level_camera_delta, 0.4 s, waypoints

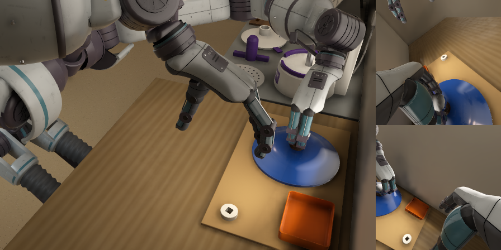R 55 408 475, 0 100 0, 93 0 -38, 119, tips 21 -14 152, 30 130 154, 6 130 155. L 269 588 684, 0 100 0, 46 -1 89, 39, tips 21 -28 153, 30 -87 155, 6 -87 154. Base. Camera 676, 0 64 77, 100 1 0

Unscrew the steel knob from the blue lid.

R500500500500500500500t500500500 L500500498499429500486t503474493i499520495m500509497 B500500500
